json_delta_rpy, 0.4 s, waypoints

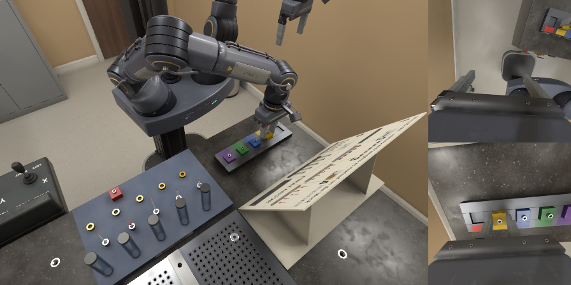R 462 46 45, 0 0 -100, -12 -99 0, 29. L 311 302 239, 0 0 -100, 0 -100 0, 110. Base. Camera 762 -464 664, -48 43 -77, 67 74 0

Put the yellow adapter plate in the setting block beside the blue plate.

{"right": {"position": {"x": 0.4, "y": -0.2, "z": -5.9}, "rotation": {"roll": 0.2, "pitch": -0.2, "yaw": 0.0}, "grip": 0.00}, "left": {"position": {"x": 0.1, "y": 0.3, "z": -0.2}, "rotation": {"roll": 0.0, "pitch": -0.1, "yaw": 0.0}}, "base": {"forward": 0.2, "left": 0.0, "turn_left": 0.1}}
